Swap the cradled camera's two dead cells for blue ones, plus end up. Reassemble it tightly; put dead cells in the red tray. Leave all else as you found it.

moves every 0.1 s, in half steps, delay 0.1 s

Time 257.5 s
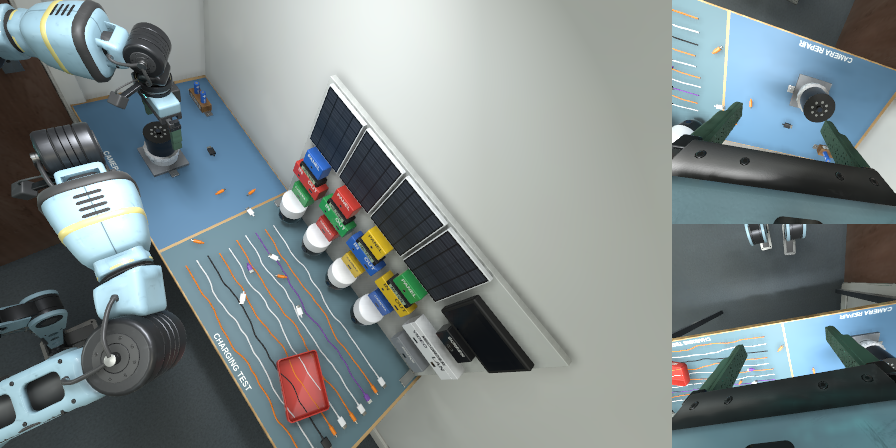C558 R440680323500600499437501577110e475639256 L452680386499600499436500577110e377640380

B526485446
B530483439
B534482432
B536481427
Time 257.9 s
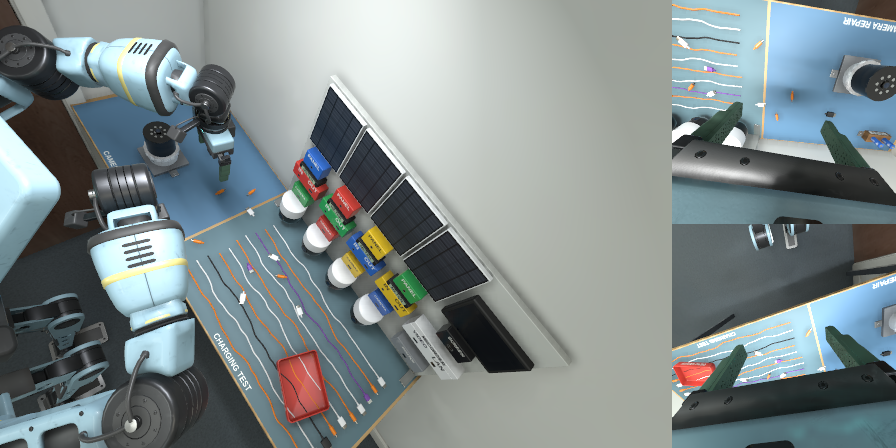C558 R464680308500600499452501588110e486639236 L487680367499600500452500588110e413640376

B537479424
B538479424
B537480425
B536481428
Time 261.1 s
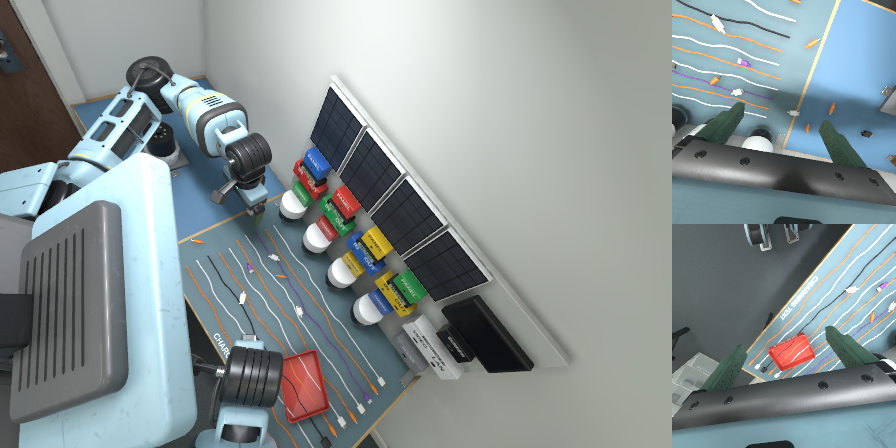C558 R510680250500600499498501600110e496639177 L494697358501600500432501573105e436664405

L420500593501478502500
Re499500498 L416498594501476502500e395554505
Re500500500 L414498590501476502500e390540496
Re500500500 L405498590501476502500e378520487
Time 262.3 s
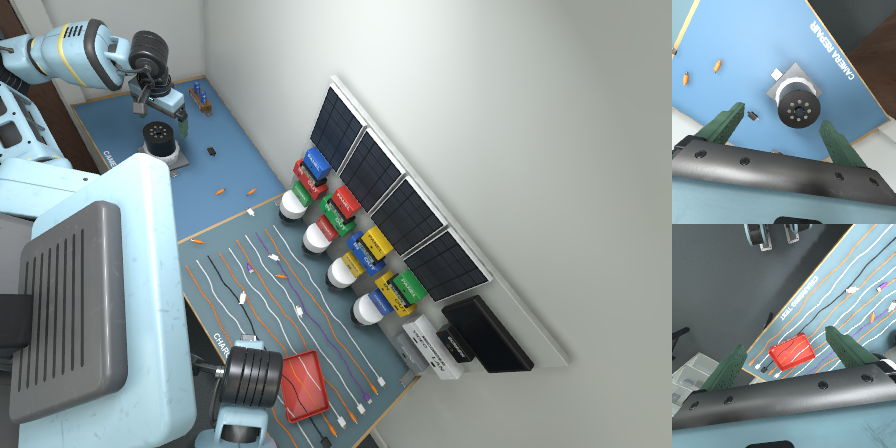C558 R510680250500600499498501600110e496638177 L438697406500600500406500533105e366661386

L483518511503496501500
L496514505
L500504500500500500500
hold
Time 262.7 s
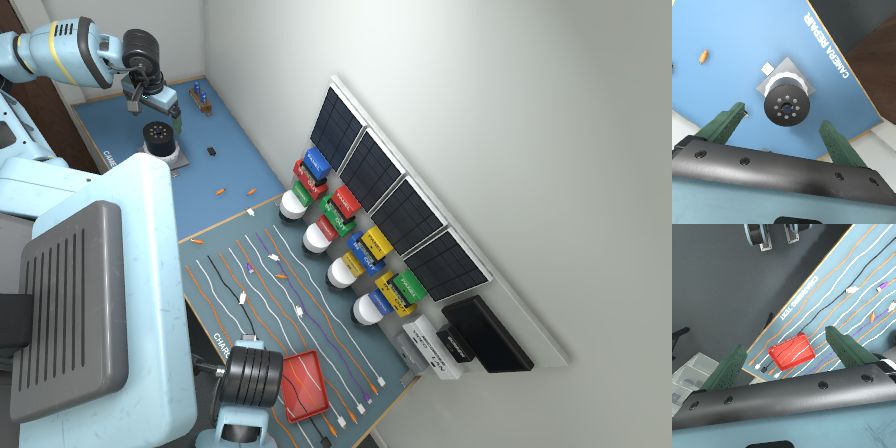C558 R510680250500600499498501600110e496638177 L436700408500600500405500532105e364661384

L500500500
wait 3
L498514501
L496532505
L494552505
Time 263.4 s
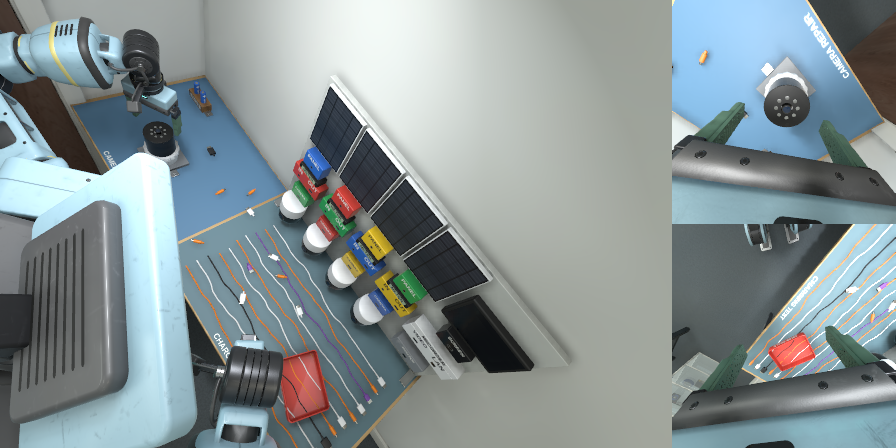C558 R510680250500600499498501600110e496638177 L435702408500600500405500532105e363661383

L495568503
L498578501e491520496
L500578500e498522501
L500564500e498516501
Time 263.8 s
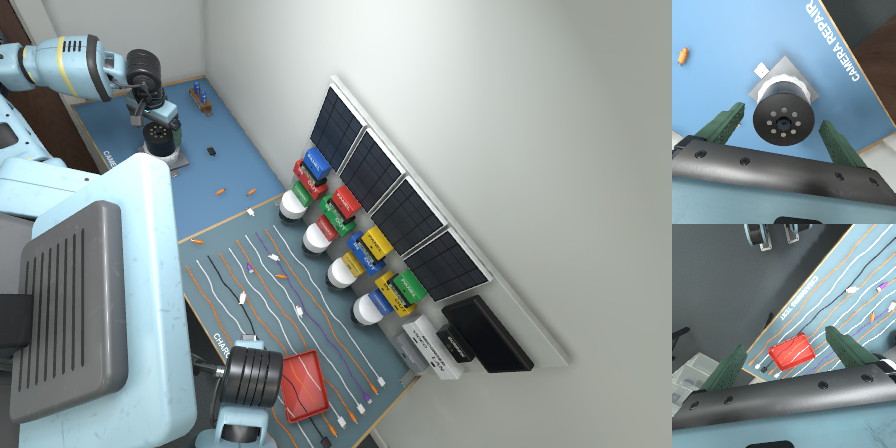C558 R510680250500600499498501600110e496639177 L435717408500600500405500532105e362665383

L500548500e501510502
L500536500e501508502
L500526500e504506503
L500514500
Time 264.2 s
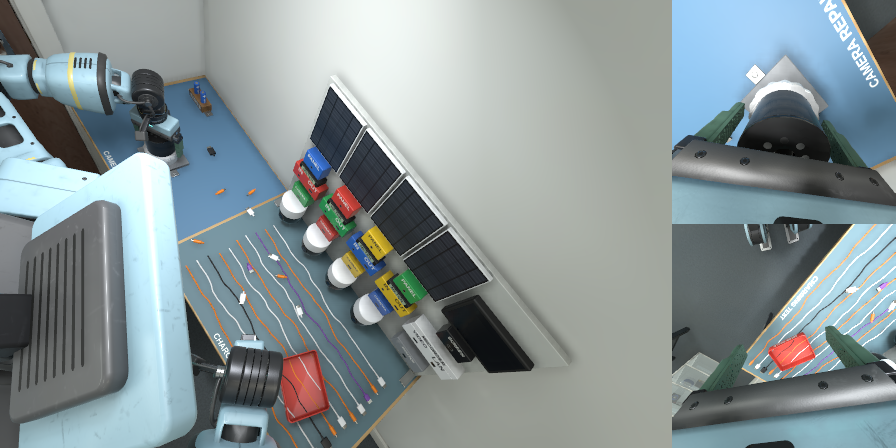C558 R510680250500600499498501600110e496638177 L434727408500600500405500532105e362667383

hold
hold
L500498500500500500477
hold
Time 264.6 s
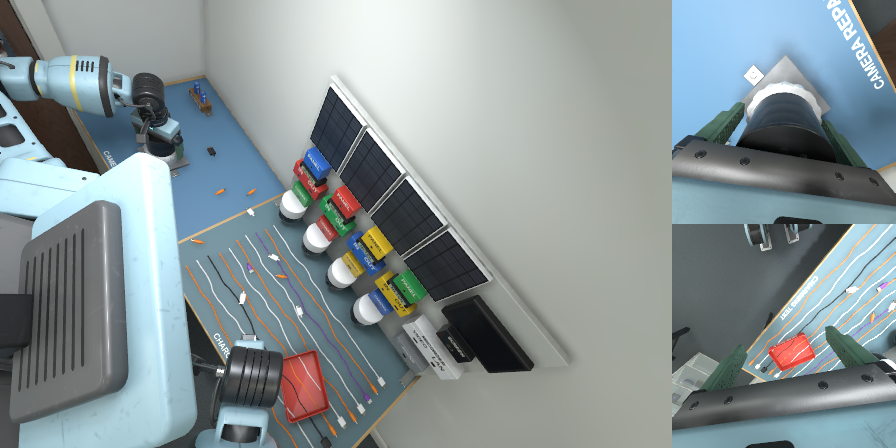C558 R510680250500600499498501600110e496638177 L435729408500600500405500532104e362667383

hold
hold
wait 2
L500500500500470500500
L500500500500438500500e500496500
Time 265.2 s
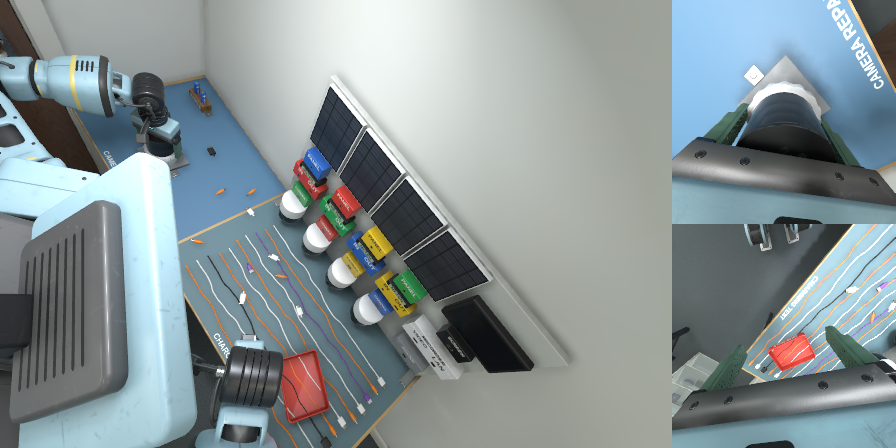C558 R510680250500600499498501600110e496638177 L435728408500600500404500530093e362667383

L500500500499412498500
L500500500499396498500e500498500
L500500500499390498500
L500500500499390498500e500500500
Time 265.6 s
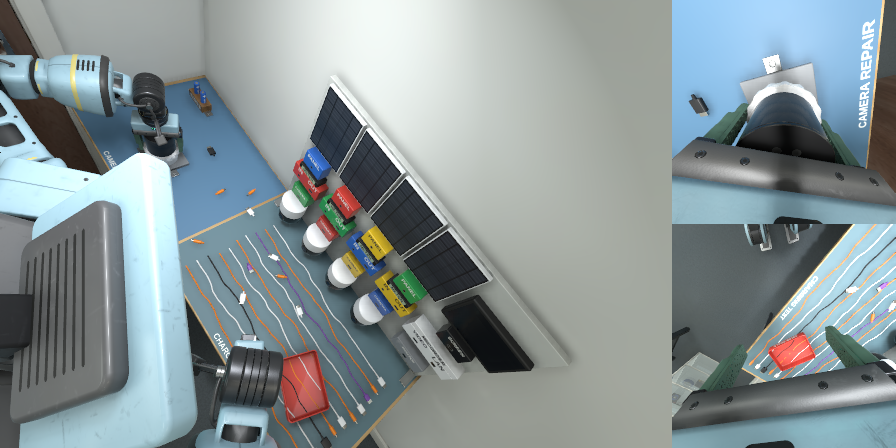C558 R510680250500600499498501600110e496638177 L434728408499600500407499463093e362665383

L500500500500388496500
L501500502500390496500e495498496
L501500502501390497500
L501500502503390496500e495496496
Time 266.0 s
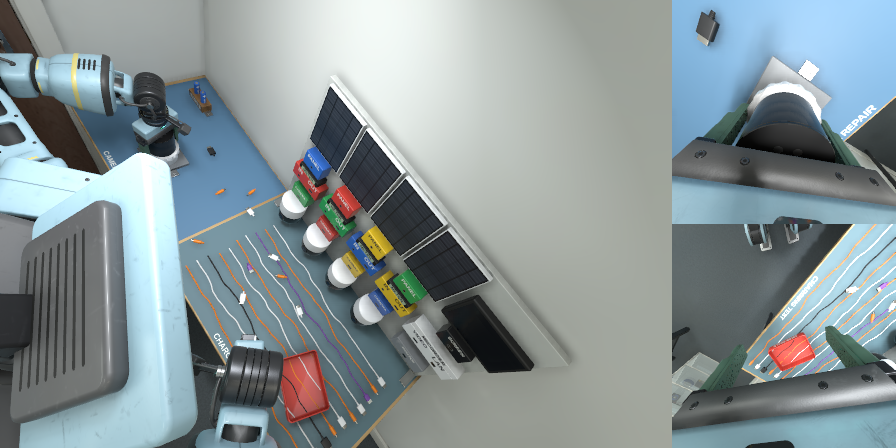C558 R510680250500600499498501600110e496639177 L434728408499600499466499406093e363664383

L501500502503390496500e493502495
L501500502503388496500
L501500502502390499500e500496500
L501498502502390499500
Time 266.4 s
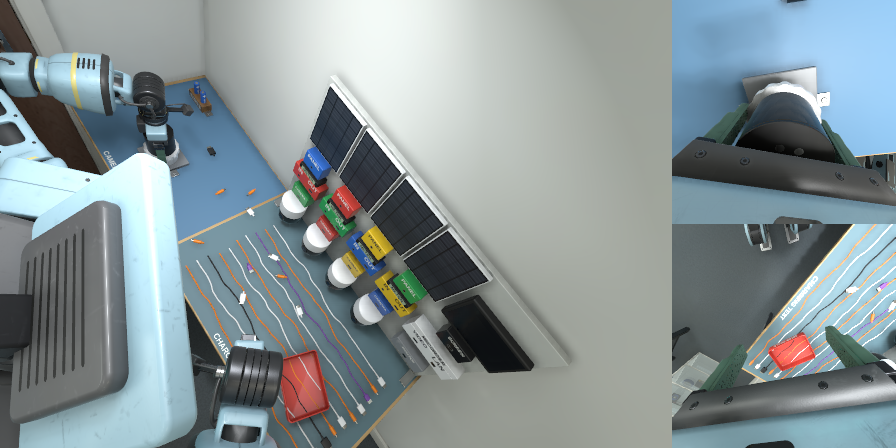C558 R510680250500600499498501600110e496638177 L434728408500600499547499412093e363663383

L501498502502390499500e499492498
L501498502502390499500
L501498502502390499500e499494498
L501498502502390499500
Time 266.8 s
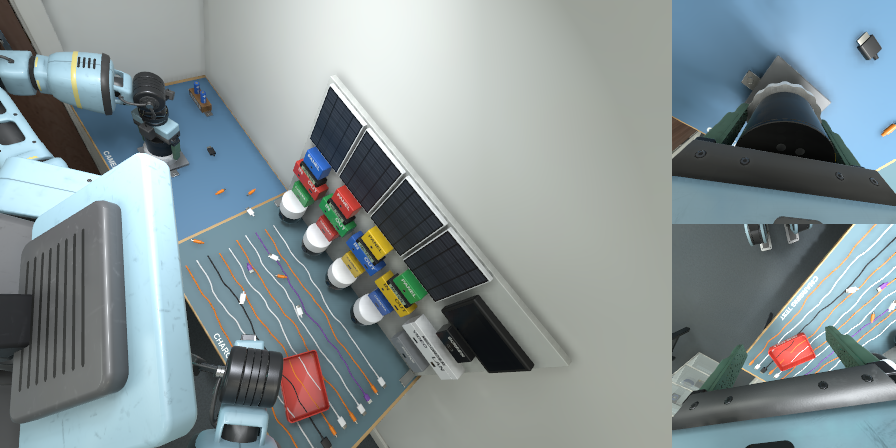C558 R510680250500600499498501600110e496639177 L434728408499600499597500476093e363662383

L501496502501390497500e499494498
L501496502501392497500
L501496502502406499500e496494497
L501496502504426498500
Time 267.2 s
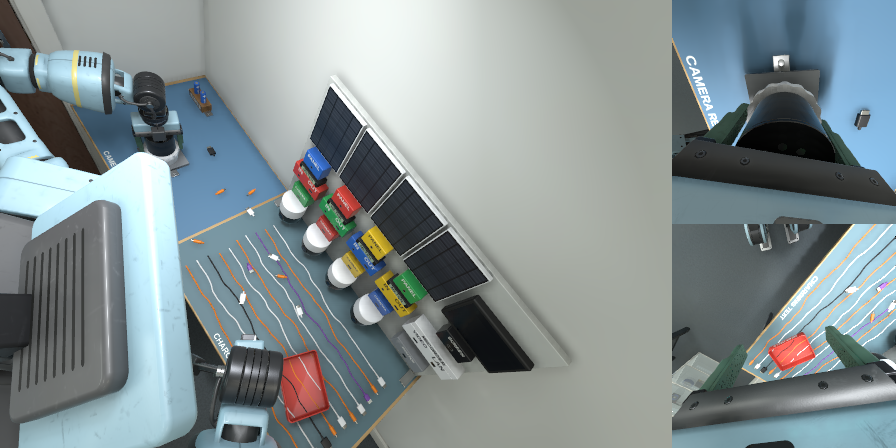C558 R510680250500600499498501600110e496638177 L435728408499600499584501553093e363660383

L501498502504458498500
hold
hold
hold
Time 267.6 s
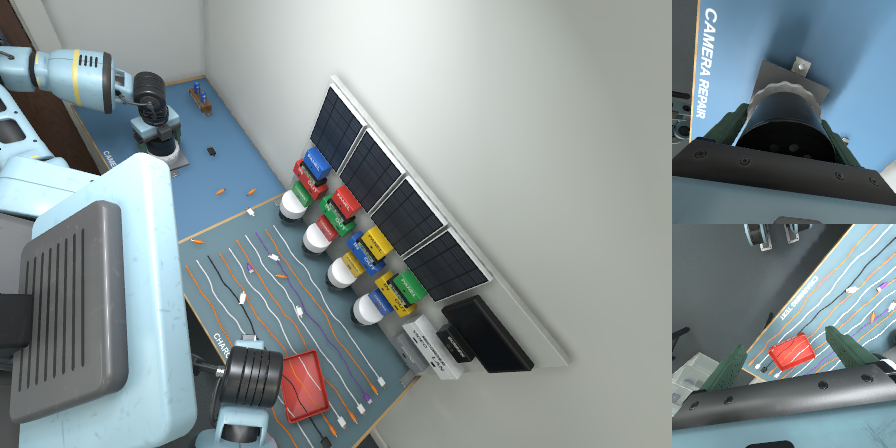C558 R510680250500600499498501600110e496638177 L435728408499600499568501574093e364659383

L501498502501502497512
L501498502501508497500
L501498502504534498500
L500500500503564501500e497508499
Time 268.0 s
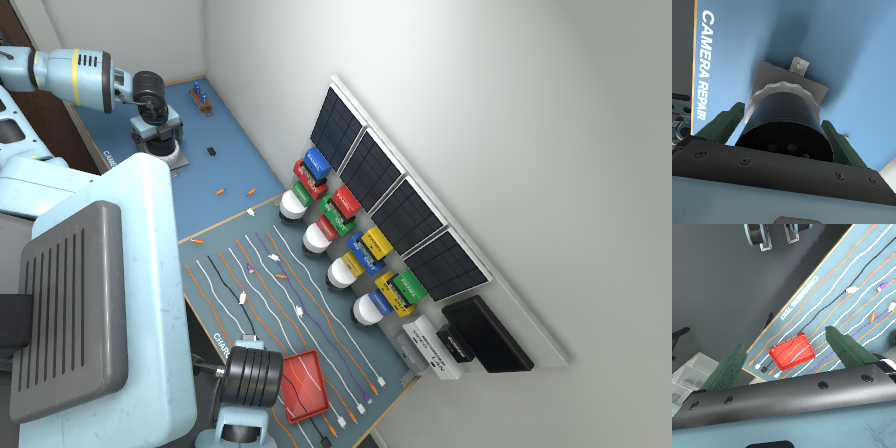C558 R510680250500600499498501600110e496638177 L435728409500600500572500570105e363659383

L499500498501588502500
L500500500500602500500e497512499
L500500500500608500500
L500502500501608502500e498510501
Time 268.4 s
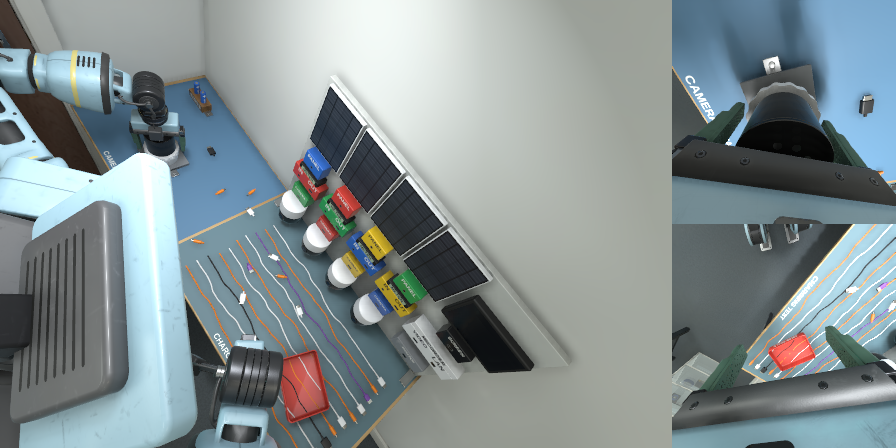C558 R510680250500600499498501600110e496639177 L435728409500600500600500499105e363661383

L500500500501608502500
L500500500501608502500e501510502
L499500498501608502500
L499502498501608502500e497512499
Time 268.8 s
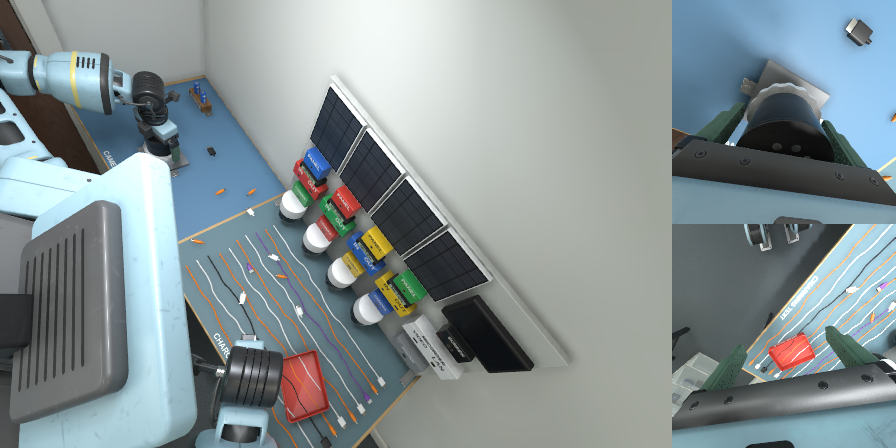C558 R510680250500600499498501600110e496638177 L435728409500600500567500426105e362663383

L500500500501610502500
L500500500499610503500e498508501
L500500500499610503500
L500502500500608500500e500510500
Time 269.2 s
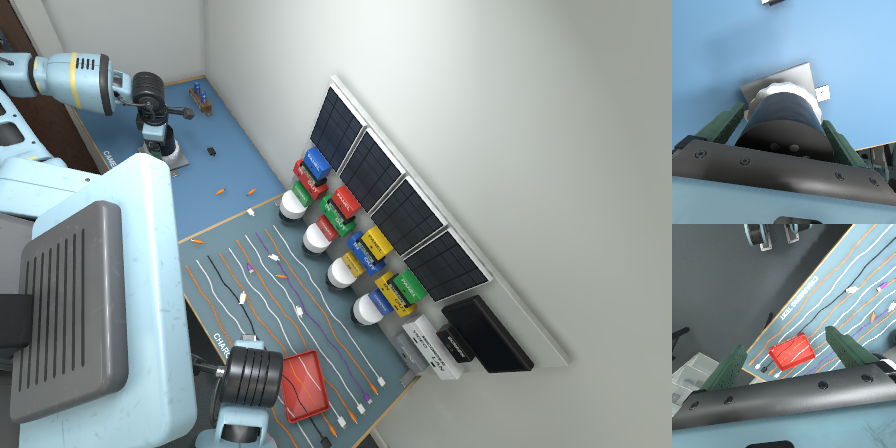C558 R510680250500600499498501600110e496638177 L435728408500600500491500400105e362664383

L500500500500608500500
L500500500501608502500e501510502
L500500500501608502500
L500502500501610502500e500506500
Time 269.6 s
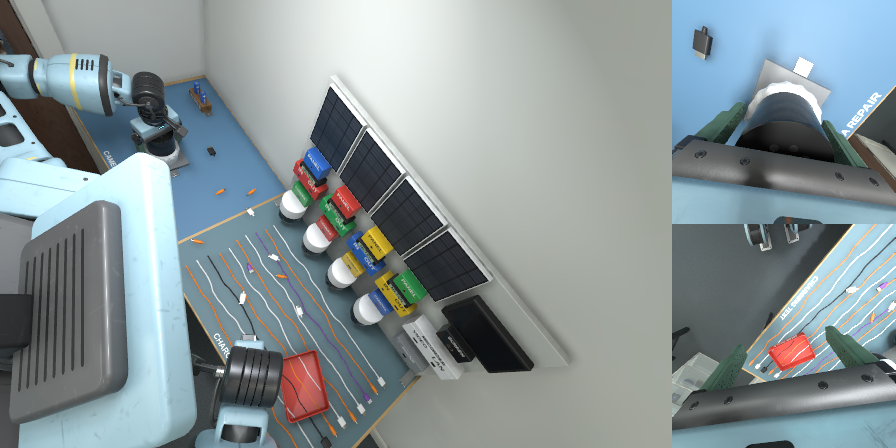C558 R510680250500600499498501600110e496638177 L435728408500600500421500439105e362666383

L500500500501608502500
L500500500501606502500e500506500
L500500500501594502500
L500500500498576501500e501506502
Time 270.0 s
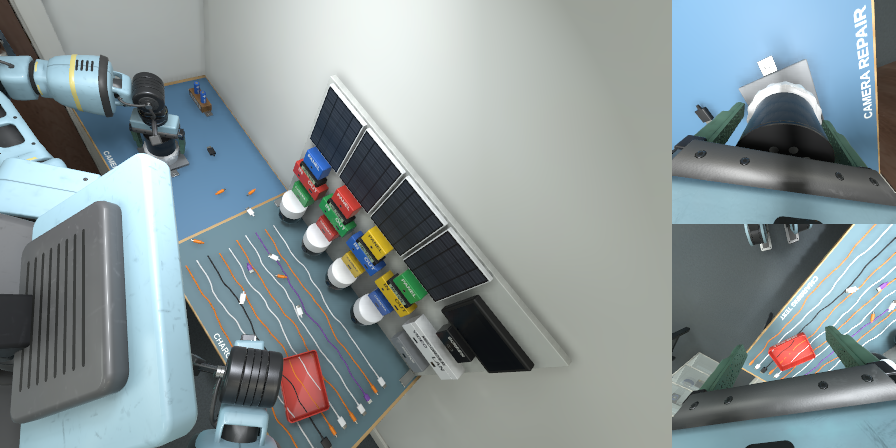C558 R510680250500600499498501600110e496639177 L435728409500600501401500512105e362667383

L500500500498544501500
L500500500500516500500
hold
L500500500500500500477
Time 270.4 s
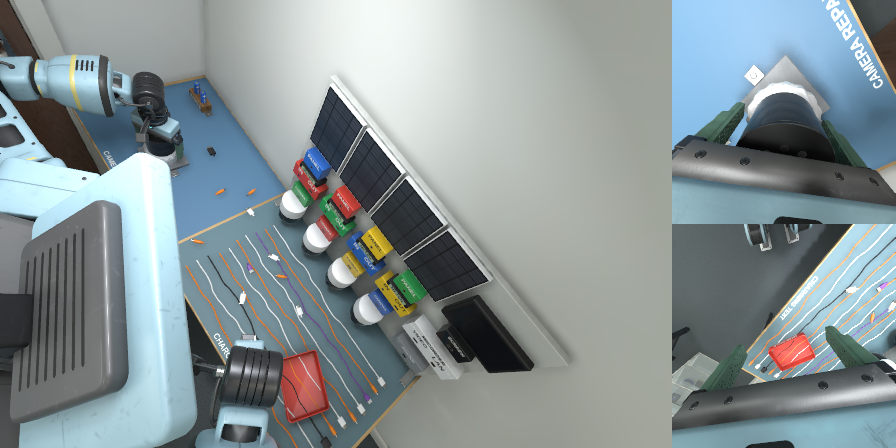C558 R510680250500600499498501600110e496638177 L435728408500600500405500532105e362667383

hold
hold
hold
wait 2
L500500500500470500500
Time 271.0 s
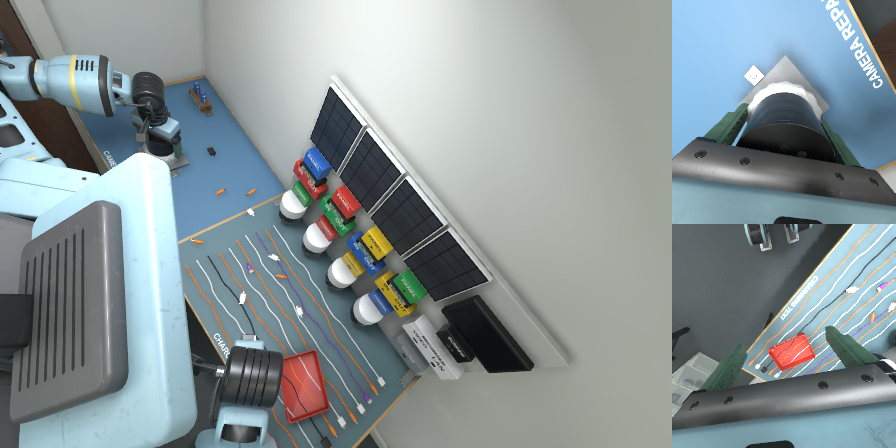C558 R510680250500600499498501600110e496638177 L435728408500600500405500532093e362667383

L500500500500438500500e500500500
L500500500500414500500
L500500500499398498500e500498500
L500500500501390497500
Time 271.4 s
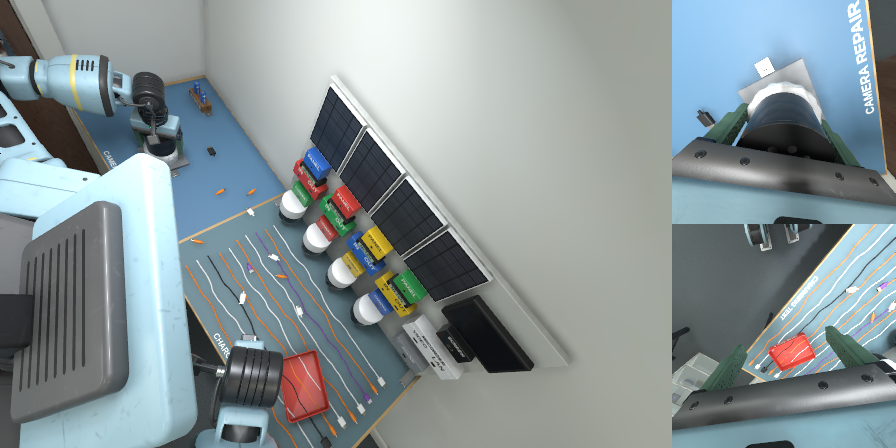C558 R510680250500600499498501600110e496638177 L435728408500600500402500483093e362666383

L500500500501390497500e499498498
L501500502501390497500
L501500502501390497500e499496498
L501500502501388497500e499498498
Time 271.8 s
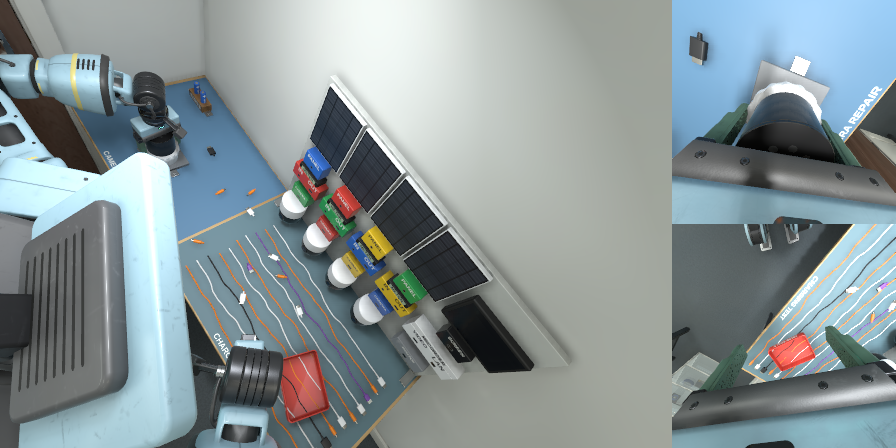C558 R510680250500600499498501600110e496638177 L434728408499600500447499415093e363665383

L501500502501388497500
L501500502501390497500e499498498
L501500502502390499500
L501498502502390499500e499494498
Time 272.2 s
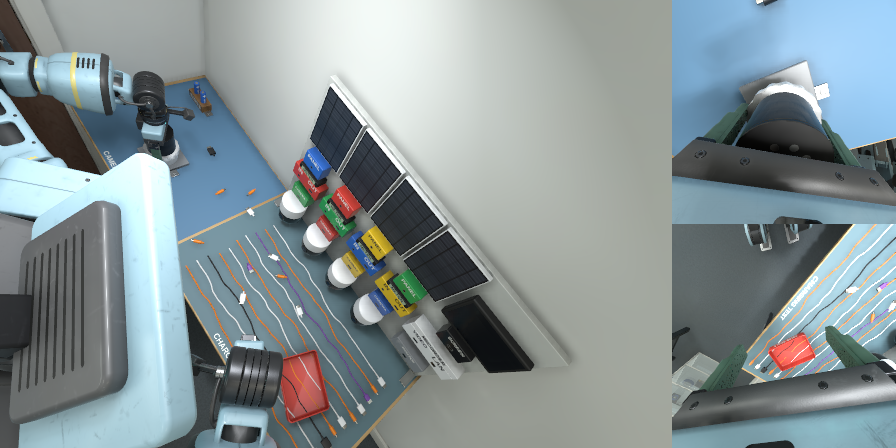C558 R510680250500600499498501600110e496638177 L434728408500600499527499404093e363664383

L501498502502390499500
L501498502501390497500e499494498
L501498502501388497500
L501498502501390497500e499494498
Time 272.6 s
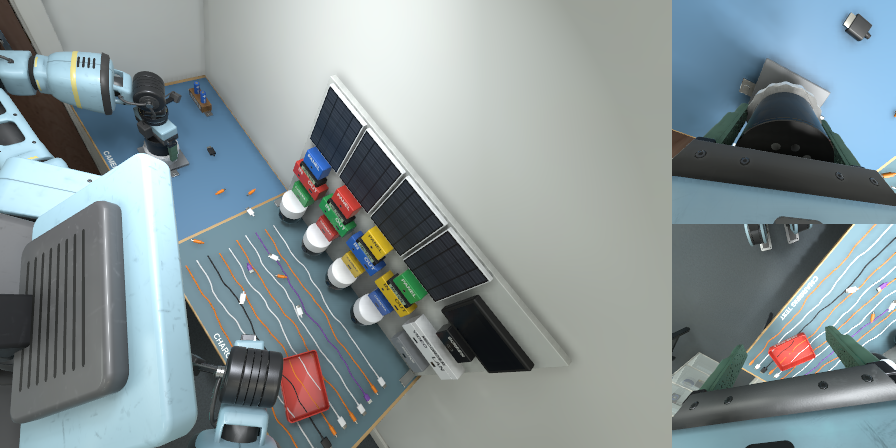C558 R510680250500600499498501600110e496638177 L434728408500600500590500456093e363662383

L501498502501390497500
L501496502501388497500e495496496
L501496502501392497500
L501496502503406496500e498494496
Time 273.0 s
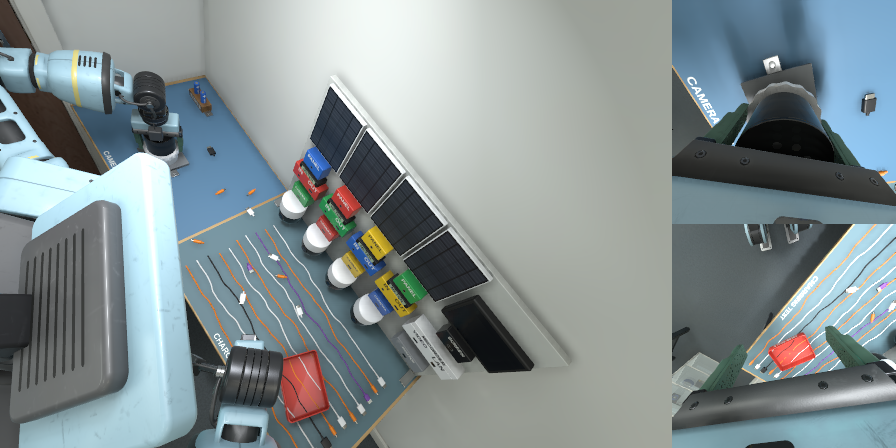C558 R510680250499600499498501600110e496639177 L435728408499600499593501537093e363660383

L501496502503426496500
L501496502503458496500
hold
hold
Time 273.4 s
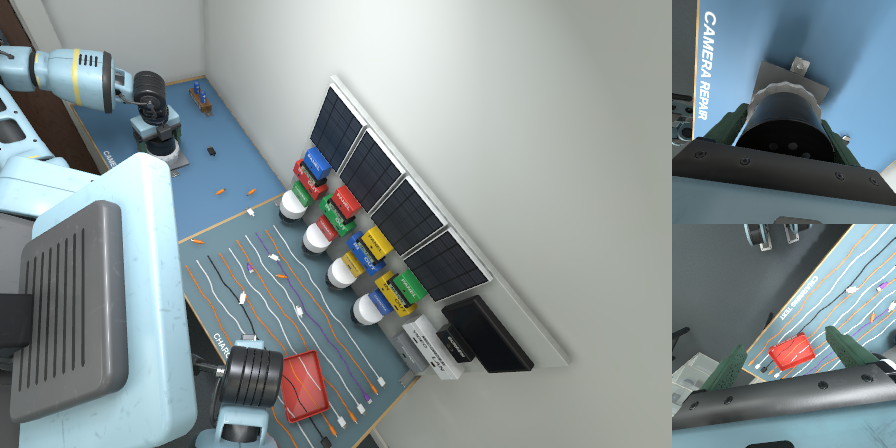C558 R510680250500600499498501600110e496638177 L435727408499600499568501574093e364659383

hold
L500500500500500500500
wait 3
L500498500502502499512
L499498503502508499500
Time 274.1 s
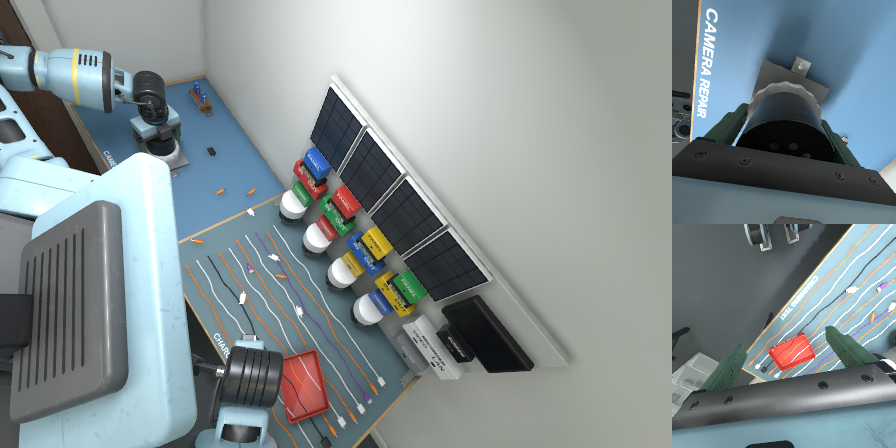C558 R510680250500600499498501600110e496638177 L435727408499600499568501574095e363659383

L498498501502534499500
L500500500500562500500e495508498
L500500500501588502500
L500502500501602502500e498510501
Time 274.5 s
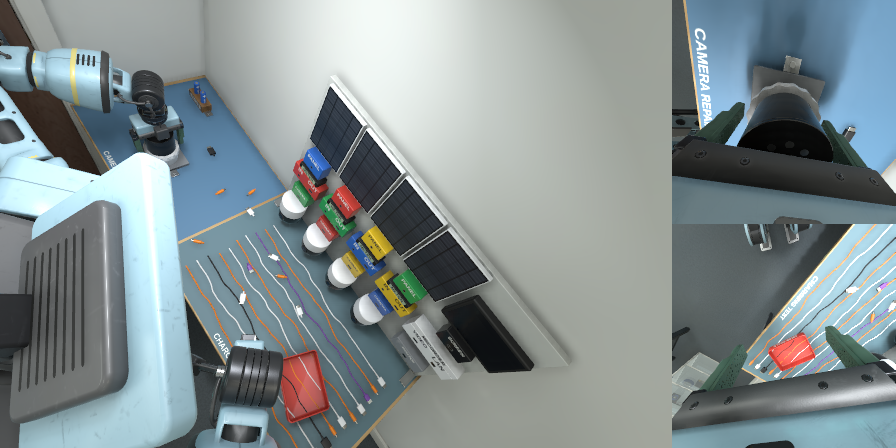C558 R510680250500600499498501600110e496638177 L434727409500600500588500547105e363660383

L500500500501608502500
L500500500501608502500e498514501
L500500500501608502500
L500502500500608500500e497510499
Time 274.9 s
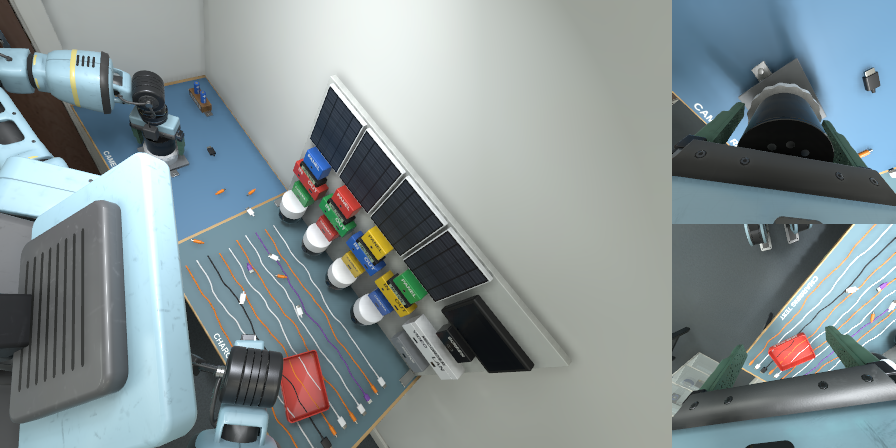C558 R510680250500600499498501600110e496638177 L434727409500600501595500468105e363662383

L500500500498608501500
L500500500501608502500e497506499
L500500500501610502500e498512501
L500500500501610502500
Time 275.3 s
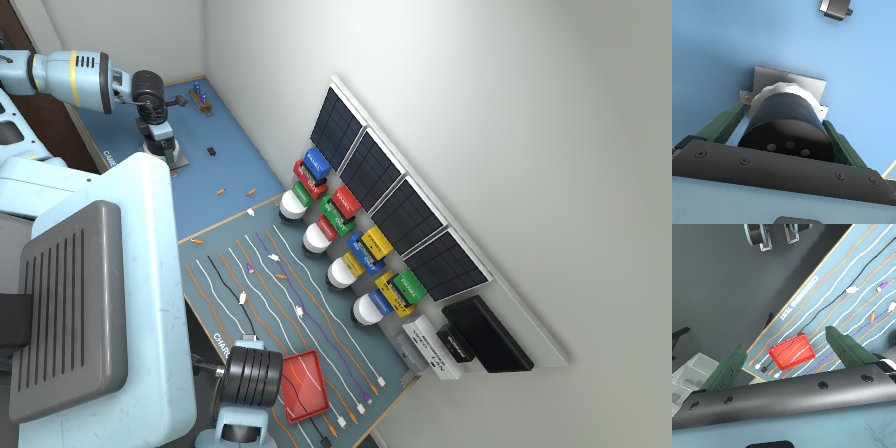C558 R510680250500600499498501600110e496638177 L434727409500600500541500409105e362664383

L500502500501608502500e497508499
L499502498501608502500
L500500500499608503500e498508501
L500500500499608503500
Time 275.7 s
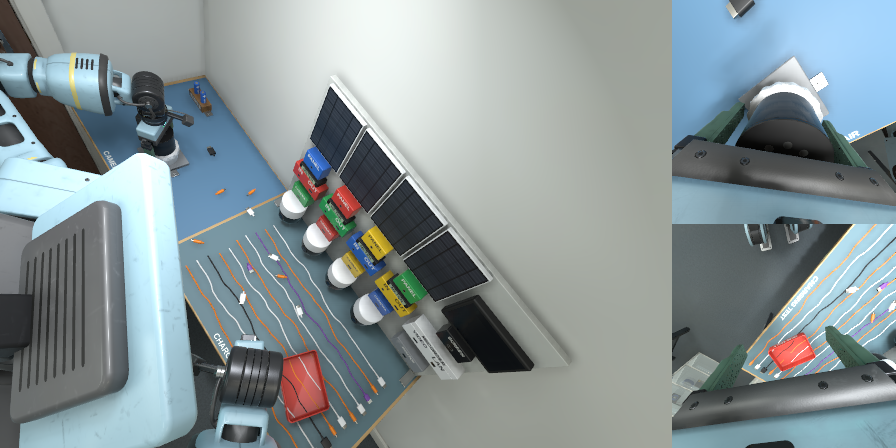C558 R510680250500600499498501600110e496638177 L434727409500600501461500408105e362665383

L500500500500608500500e500510500
L500500500500610500500
L500500500501610502500e501510502
L500500500501606502500
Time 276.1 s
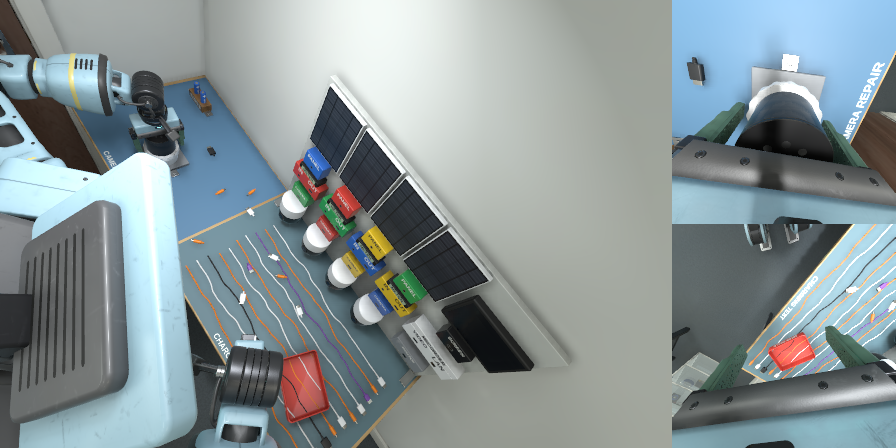C558 R510680250500600499498501600110e496638177 L434727409500600500406500466105e362666383

L500500500501594502500e500504500
L500500500501576502500
L500500500500546500500
hold
